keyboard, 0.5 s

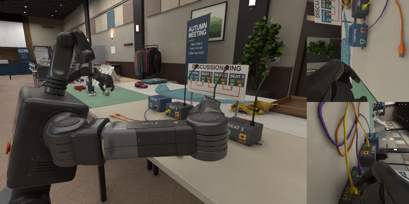R 248 322 846, 52 69 50, -64 -8 76, 3, tips 16 33 124, 17 56 125, 7 45 63, -10 43 56, -22 42 51. L -304 205 1151, -12 75 65, -98 0 -18, 19, tips 15 -23 124, 16 -71 125, 6 -43 74, -10 -40 66, -22 -39 60. Base. Camera 365, 0 24 97, 100 0 0

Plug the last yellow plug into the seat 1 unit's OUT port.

R> z4 thumb -4 -39 17 index -7 37 20 L> x1
